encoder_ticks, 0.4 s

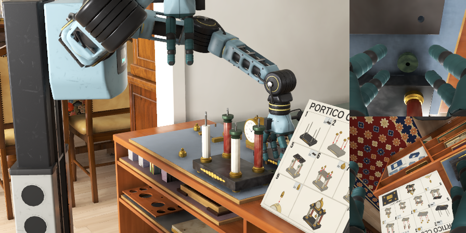R joints 127 73 -83 136 130 -109 -19, 268 -232 424, 0 0 -100, 0 100 0, 112, tips 19 -66 131, 19 66 131, -19 66 131, -19 -66 131. L joints 80 22 -106 68 -92 68 -12, 539 120 68, 0 0 -100, 50 -87 0, 48, tips 18 32 131, 19 -32 131, -19 -32 131, -19 31 131. Torso joints 752. Base. Camera 276 -1463 603, -2 97 -25, 100 1 -2
3495,2878,1099,3599,3524,804,1833,112,19,-66,131,19,66,131,-19,66,131,-19,-66,131,2954,2295,842,2825,1002,2823,1915,48,18,32,131,19,-32,131,-19,-32,131,-19,31,131,752,0,0,2048

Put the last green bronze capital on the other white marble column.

3495,2878,1099,3599,3524,804,1833,112,19,-66,131,19,66,131,-19,66,131,-19,-66,131,2919,2273,835,2781,993,2794,1874,48,18,32,131,19,-33,131,-19,-32,131,-19,32,131,752,0,0,2048
